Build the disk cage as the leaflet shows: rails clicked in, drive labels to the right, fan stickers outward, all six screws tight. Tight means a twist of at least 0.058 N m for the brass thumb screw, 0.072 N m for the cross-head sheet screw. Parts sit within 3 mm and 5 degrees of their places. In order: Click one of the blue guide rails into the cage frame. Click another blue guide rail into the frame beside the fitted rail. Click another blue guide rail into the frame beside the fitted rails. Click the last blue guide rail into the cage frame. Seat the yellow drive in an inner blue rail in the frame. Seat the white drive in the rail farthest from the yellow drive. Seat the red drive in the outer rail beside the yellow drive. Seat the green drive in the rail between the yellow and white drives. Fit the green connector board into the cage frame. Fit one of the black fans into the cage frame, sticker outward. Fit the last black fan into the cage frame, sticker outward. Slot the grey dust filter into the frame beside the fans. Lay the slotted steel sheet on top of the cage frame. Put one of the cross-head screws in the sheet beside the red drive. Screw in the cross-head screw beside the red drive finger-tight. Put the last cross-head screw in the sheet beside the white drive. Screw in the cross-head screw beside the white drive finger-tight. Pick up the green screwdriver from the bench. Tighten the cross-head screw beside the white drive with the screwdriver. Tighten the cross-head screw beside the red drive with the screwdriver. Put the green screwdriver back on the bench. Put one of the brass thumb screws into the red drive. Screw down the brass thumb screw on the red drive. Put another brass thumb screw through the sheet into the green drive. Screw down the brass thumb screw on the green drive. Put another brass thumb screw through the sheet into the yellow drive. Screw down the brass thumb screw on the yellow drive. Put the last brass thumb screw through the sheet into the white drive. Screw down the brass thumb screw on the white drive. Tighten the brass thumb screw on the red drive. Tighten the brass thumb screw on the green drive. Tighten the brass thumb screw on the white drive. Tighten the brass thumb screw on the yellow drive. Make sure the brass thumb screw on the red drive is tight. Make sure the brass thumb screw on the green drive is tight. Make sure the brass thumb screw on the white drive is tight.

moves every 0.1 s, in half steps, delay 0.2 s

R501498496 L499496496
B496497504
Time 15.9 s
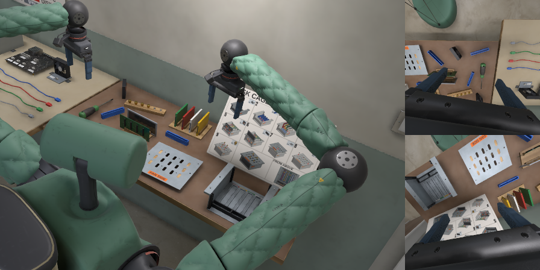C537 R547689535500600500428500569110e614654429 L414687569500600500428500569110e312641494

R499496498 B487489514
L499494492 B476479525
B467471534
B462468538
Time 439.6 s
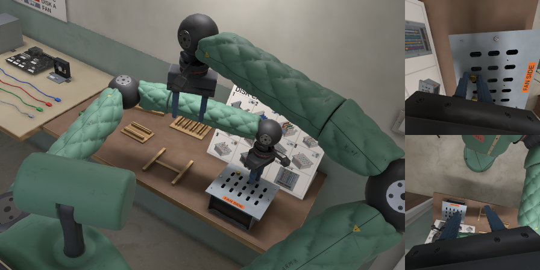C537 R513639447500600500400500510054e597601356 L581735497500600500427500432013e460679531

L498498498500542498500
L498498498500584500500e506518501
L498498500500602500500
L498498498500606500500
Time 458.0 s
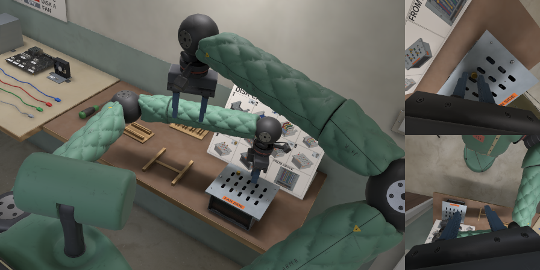C537 R513639447500600500400500510054e597601357 L579729499500600500493500400024e459693533

L418504585500436500500e415506525
L412508590500436500500e407506524
L409506593500434500500e404510521
L409506593500436500500e403510517
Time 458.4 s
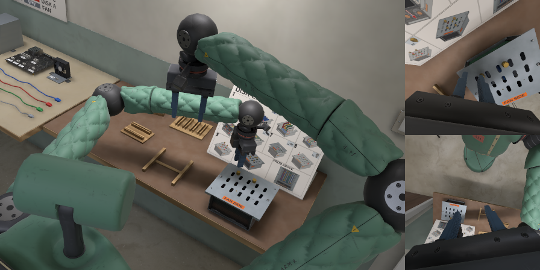C537 R513639448500600500400500510054e597601357 L562729516500600500538500407024e439693539

L410510588500438502500
L409506593500436502500
L409508593500436500500
L414506590500438500500e423512501
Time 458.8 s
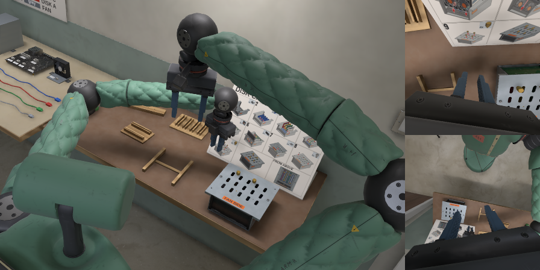C537 R513639447500600500400500510054e597601356 L542732537500600500578500437024e417695542

L412508590500436500500e427508499
L412508588500436500500e431508496
L412508588500438502500e434510494
L414506590502438502500e442508493
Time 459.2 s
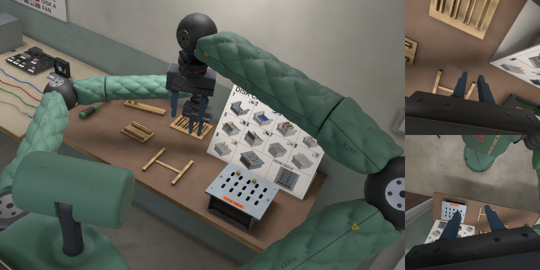C537 R512639448501600500400501510054e598601357 L522734558501600500598499482024e398697541

L414506590502438502500e446510492
L412506590500436500500e450510491
L414506588500438500500e456508490
L412506590500438502500e467508493
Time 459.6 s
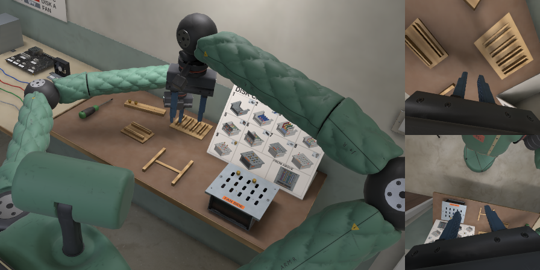C537 R512639448500600500400501510054e598601356 L503736579500600500595500530024e384698539

L414506588502438502500e473508494
L412506590502436500500e471506492
L412508590500436500500e481510495
L414504588500438502500e491504497
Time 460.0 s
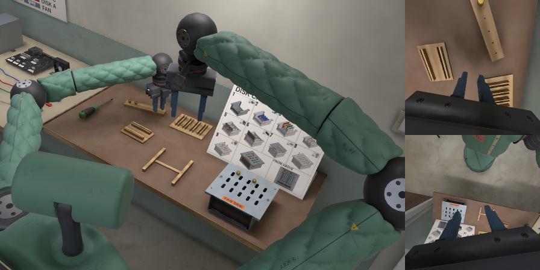C537 R512639448500600500400501510054e598601356 L483739599500600500570500571024e374699537

L417508583502438502500e498508500
Re502502512 L428504574502444500500e500508500
L453512548502464500500e507510503
L479518521
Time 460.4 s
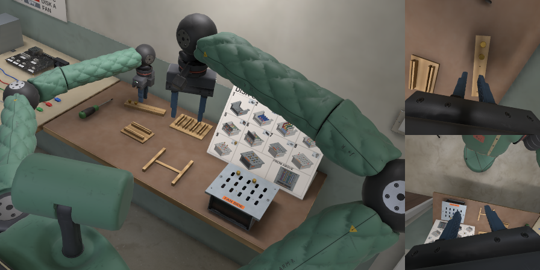C537 R512639448500600500400500510054e598602356 L465741618500600499531501595024e370700536

L494512503502498502500
hold
hold
L502496498
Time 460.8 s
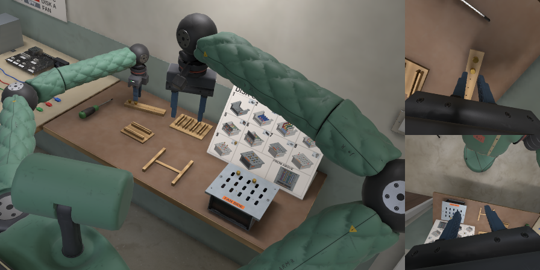C537 R513639448500600500400500510054e598602356 L462744621499600500525500597024e369701535

hold
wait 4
L501494496
L503494493
hold
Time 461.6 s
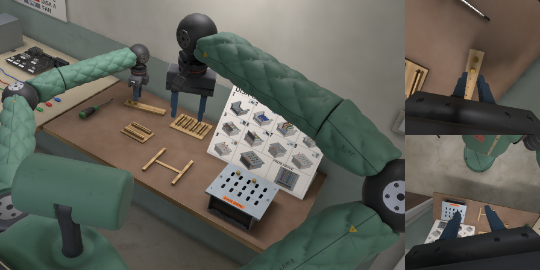C537 R512639448500600500400501510054e598602356 L462744621499600500525500597024e369701535

hold
L502498498
L498508498
L492520499500500498500
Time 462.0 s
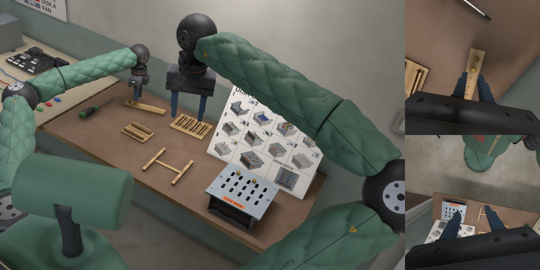C537 R512639448500600500400501510054e598602356 L462744621499600500525500597024e369701535

L492522499
L496518499
L500514498
L500512498
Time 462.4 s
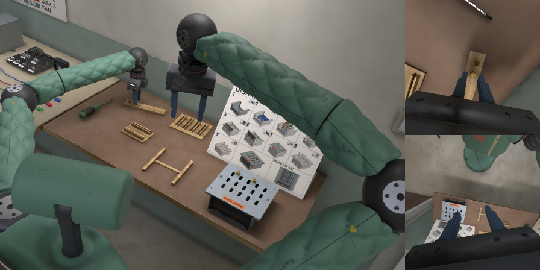C537 R512639448501600500400501510054e598602356 L461749621500600500525500597024e368703535

L501506496
hold
L500496498
hold
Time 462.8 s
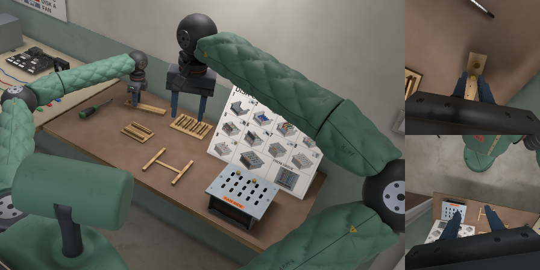C537 R513639448500600500400500510054e598602356 L461752621500600500525500597024e368704535

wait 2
L500496498500500500476
hold
L501494496
L501494496
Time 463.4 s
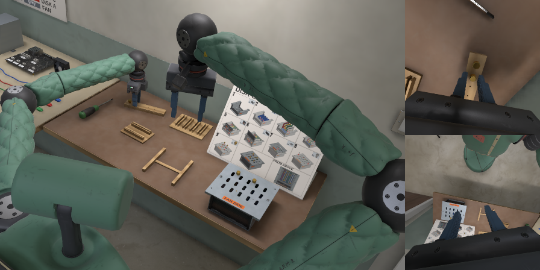C537 R512639448500600500400501510054e598602356 L461752621500600500525500597024e368704535

hold
hold
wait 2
L501478496
L506462489500498500500
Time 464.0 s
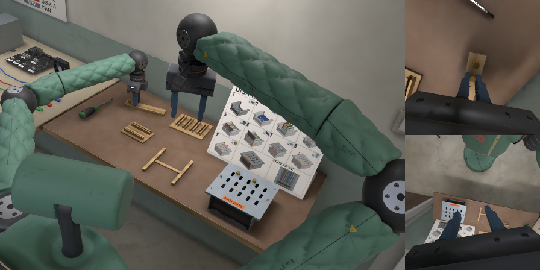C537 R512639448500600500400501510054e598602356 L461751621500600500525500597013e368704535

L530466459500486500500e513488504
L554476427500472500500
L571482406500464500500
L578486397498462500500
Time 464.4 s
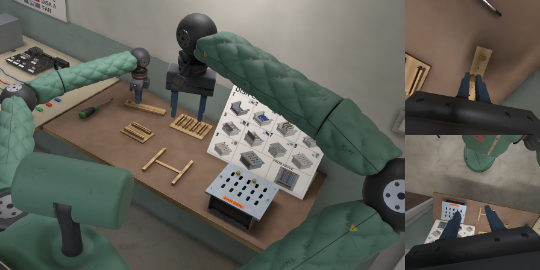C537 R512639448501600500400501510054e598601356 L467745613500600500514500599013e368701535

L579484395498460500500e530498510
L579484393498460500500e534494511
L581484391498460500500e540496512
L581486391500458500500e546496513
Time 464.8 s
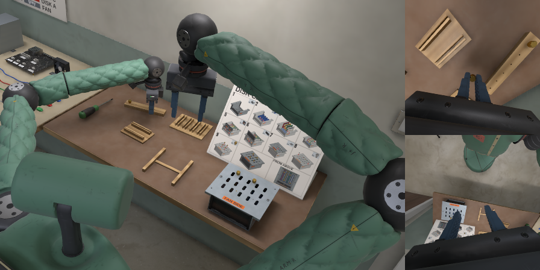C537 R513639448500600500400500510054e598601356 L484743591500600500484500599013e371701536

L579486393500458500500e553500514
L583482392498460498500e555498514
L581484393498460498500e563498515
L579486391500458500500e567500514
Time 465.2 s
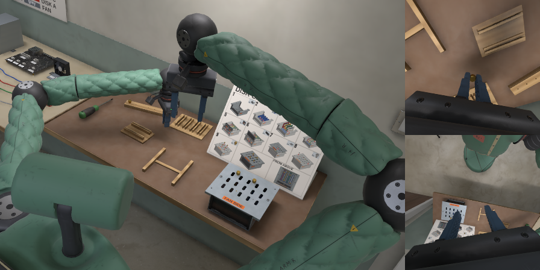C537 R513639448500600500400500510054e598601356 L502740568500600500454500589013e380699538

L581484393500458500500e573496513
L581484395498460500500e583492512
L579484395498460500500e584492510
L577484395500460498500e588494507
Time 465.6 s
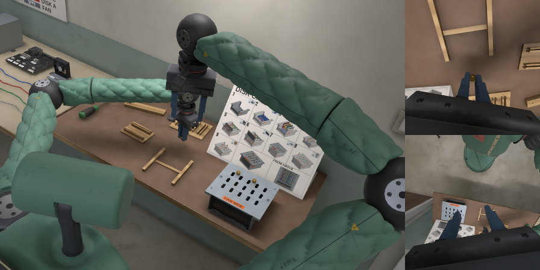C537 R513639448500600500400501510054e598601356 L520737544500600500429500570013e395697541

L577484393500460498500e594492504
L577486395500460500500e597486500
L579486393500460500500e601490497
L579484395500460500500e604490492
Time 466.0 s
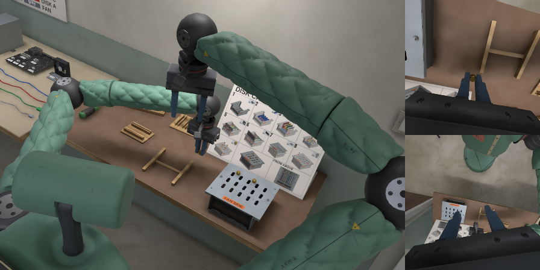C537 R512639448501600500400501510054e597601356 L537735521500600500411500545013e414693542

L579484393500460498500e605486488
L575488396500460498500e606488482
L574484400500458500500e604486478
L566488411500462500500e597490475
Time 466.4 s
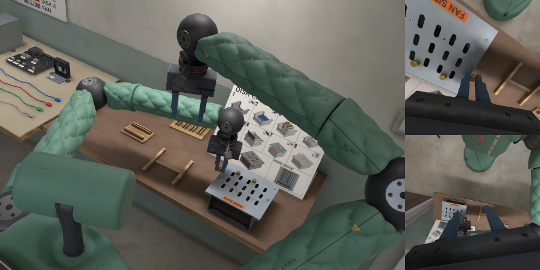C537 R513639448500600500400500510054e597601356 L555732498500600501401500516013e436689539

L544502441500476498500e560504485
L518518473e529516494
L503514491
hold
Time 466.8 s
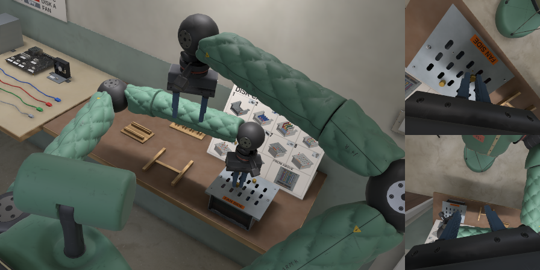C537 R513639447500600500400500510054e597601357 L565733485500600501400500496013e451687535

hold
hold
hold
hold
